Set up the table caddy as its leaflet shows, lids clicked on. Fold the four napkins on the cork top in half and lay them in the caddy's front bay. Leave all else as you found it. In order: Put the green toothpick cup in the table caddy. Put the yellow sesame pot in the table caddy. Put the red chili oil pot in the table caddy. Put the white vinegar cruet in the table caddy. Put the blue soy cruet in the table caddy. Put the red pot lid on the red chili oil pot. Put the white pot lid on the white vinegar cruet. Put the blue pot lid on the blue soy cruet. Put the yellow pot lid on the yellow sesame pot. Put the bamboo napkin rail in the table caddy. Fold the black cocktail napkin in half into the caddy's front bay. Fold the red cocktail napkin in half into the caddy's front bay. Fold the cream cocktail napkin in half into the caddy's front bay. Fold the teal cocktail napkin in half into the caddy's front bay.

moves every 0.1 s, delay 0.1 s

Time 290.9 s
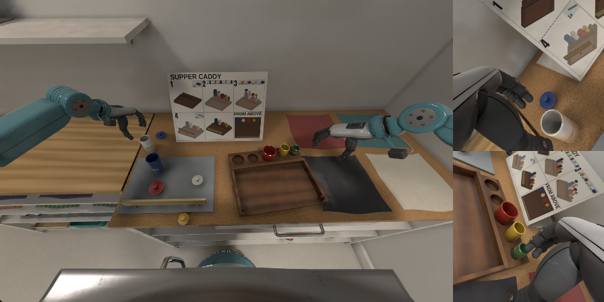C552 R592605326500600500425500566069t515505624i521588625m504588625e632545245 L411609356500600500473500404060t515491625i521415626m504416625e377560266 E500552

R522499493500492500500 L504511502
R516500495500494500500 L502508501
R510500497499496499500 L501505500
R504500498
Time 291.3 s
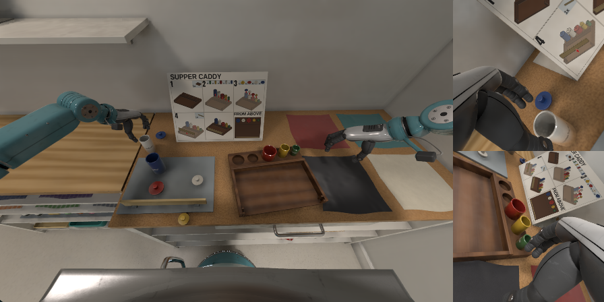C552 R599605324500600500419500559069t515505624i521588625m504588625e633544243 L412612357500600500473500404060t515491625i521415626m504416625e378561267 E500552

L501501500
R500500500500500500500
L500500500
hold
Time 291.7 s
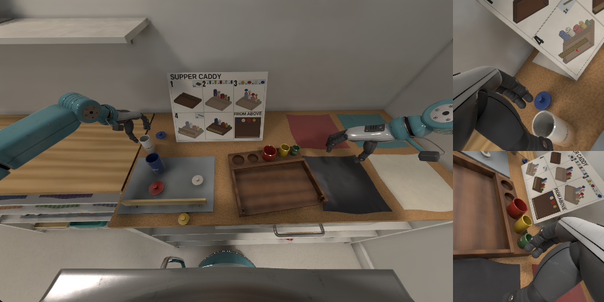C552 R599605323500600500418500558069t515505624i521588625m504588625e633544243 L412613357500600500473500404060t515491625i521415626m504416625e378561267 E500552

L499505500
L499514500
L500521500
L500523500500499500500
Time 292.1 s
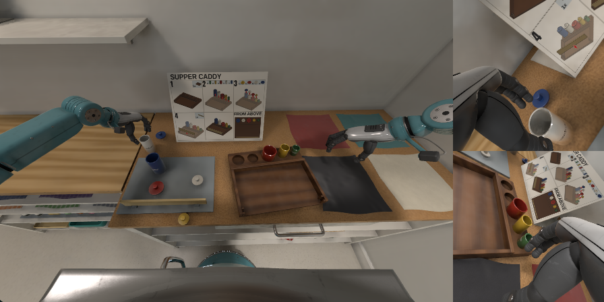C552 R599605323500600500418500558069t515505624i521588625m504588625e633544243 L412617357500600500473500404060t515491625i521415626m504416625e379562267 E500552

L500518500
L500509500
hold
hold
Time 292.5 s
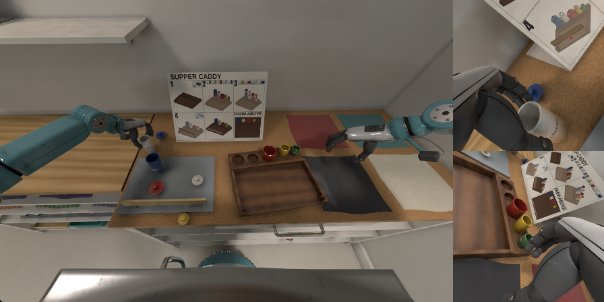C552 R599605323500600500418500558069t515505624i521588625m504588625e633544243 L412623357500600500474500403060t515491625i521415626m504416625e380565267 E500552

hold
Lt500496500i500503500m500505500
hold
Li500504500m500505500
Lt500496500i500504500m500505500
Lt500496500i500505500m500505500
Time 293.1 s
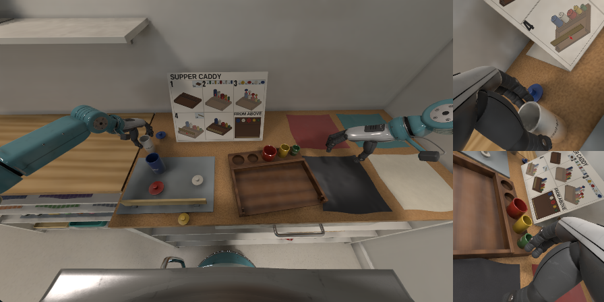C552 R599605323500600500418500558069t515505624i521588625m504588625e633544243 L412623357500600500474500403053t515487625i521418626m504420625e380565267 E500552

Lt500496500i500505500m500505500
Lt500496500i500506500m500505500
Lt500496500i500507500m500505500
Lt500496500i500507500m500505500
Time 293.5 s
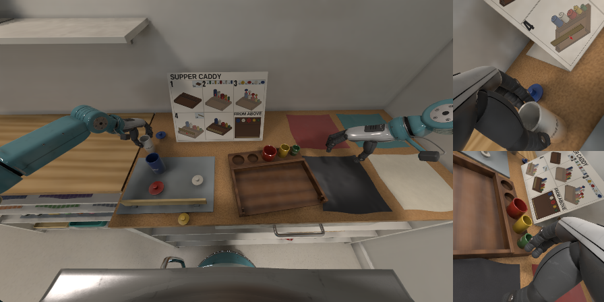C552 R599605323500600500418500558069t515505624i521588625m504588625e633544243 L412623357500600500474500403043t515483625i521424626m504426625e380565267 E500552

Lt500499500i500502500m500501500
Lt500494499i500504499m500501499
Lt501488498i500507498m500502499
Lt501485497i500509498m500504499
Lm500504499
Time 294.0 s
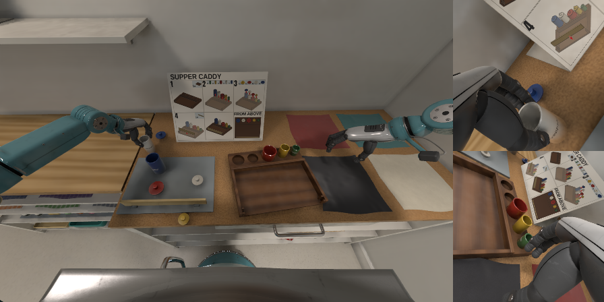C552 R599605323500600500418500558069t515505624i521588625m504588625e633544243 L412623357500600500474500403038t515481625i521428626m504428625e380565267 E500552

Li499510498m500506499
hold
Lt501486498
hold
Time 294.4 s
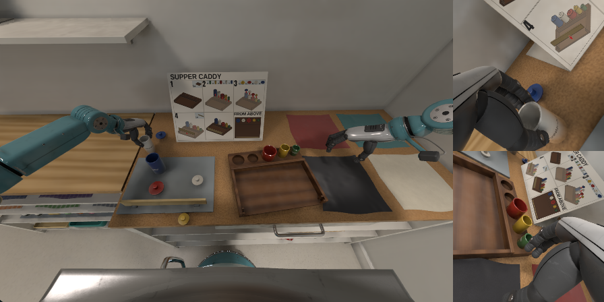C552 R599605323500600500418500558069t515505624i521588625m504588625e633544243 L412623357500600500474500403037t515481624i521428626m504429625e380565267 E500552

hold
L500495500
L500490500
L500483500
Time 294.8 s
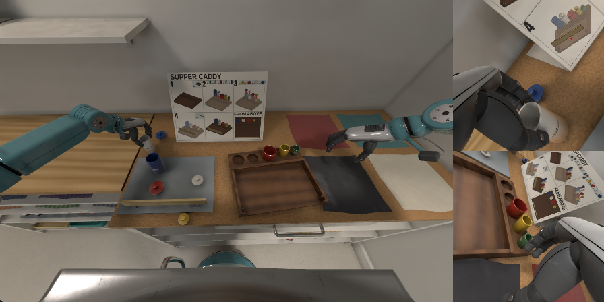C552 R599605323500600500418500558069t515505624i521588625m504588625e633544243 L412621357500600500474500403037t515481625i521428626m504429626e380565267 E500552

L501477500
L505471499
L513469498
L526477497500501500500
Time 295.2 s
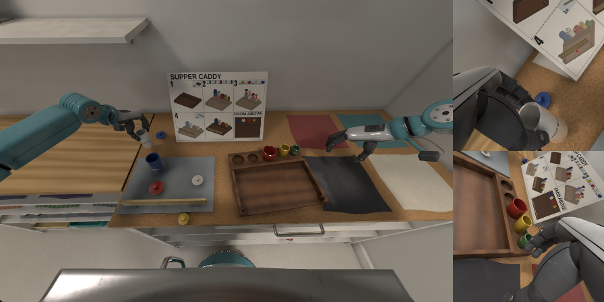C552 R599605323500600500418500558069t515505624i521588625m504588625e633544243 L414610356500600500474500403037t515481625i521428626m504429626e378561267 E500552

L538488495
L544496494500501500500
L544498494500501500500e511504513
L545499494e513504515
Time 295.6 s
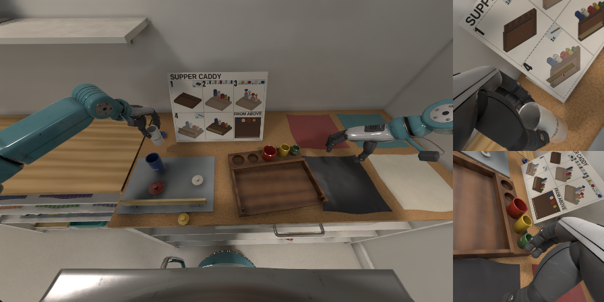C552 R599605323500600500418501558069t515505624i521588625m504588625e633544243 L429606354500600500473500404037t515481625i521428626m504429626e381562270 E500552

L545500493500501500500
L545500493500502500500
L545500494
L545500494
